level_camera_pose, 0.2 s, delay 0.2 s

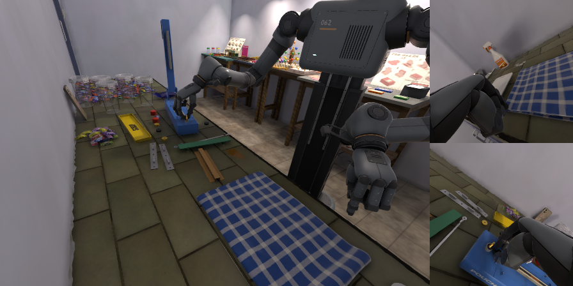R -114 320 788, -6 100 -4, -93 -7 -36, 10, tips 16 34 124, 25 60 125, 6 61 124, -13 40 66. L 318 323 293, -10 94 -32, 31 34 89, 0, tips 24 -44 81, 24 -47 124, 6 -44 75, -13 -41 67. Base. Camera 395, 2 50 87, 100 -4 0
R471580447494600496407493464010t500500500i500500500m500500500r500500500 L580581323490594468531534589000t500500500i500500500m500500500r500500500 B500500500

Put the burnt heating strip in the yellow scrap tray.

R471580447494600496407493463000t500507499i499492500m500492500 Li500501500m500500501
